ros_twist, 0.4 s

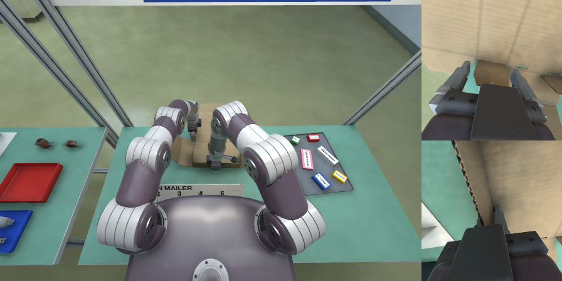R 381 -25 15, 1 0 -100, 100 -2 1, 16. L 590 98 45, 4 0 -100, -100 2 -4, 94. Base. Head 0 58. Camera 8 0 884, 53 0 -85, 0 -100 0

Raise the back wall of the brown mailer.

right_twist: {linear: {x: 0.000, y: 0.000, z: 0.000}, angular: {x: 0.00, y: 0.00, z: 0.00}}
right_gripper: {position: 0.016}
left_twist: {linear: {x: -0.052, y: 0.000, z: 0.053}, angular: {x: 0.00, y: 0.13, z: 0.00}}
left_gripper: {position: 0.094}
cmd_vel: {linear: {x: 0.000, y: 0.000}, angular: {z: 0.000}}
head: {pan: 0.00, tilt: 0.00}
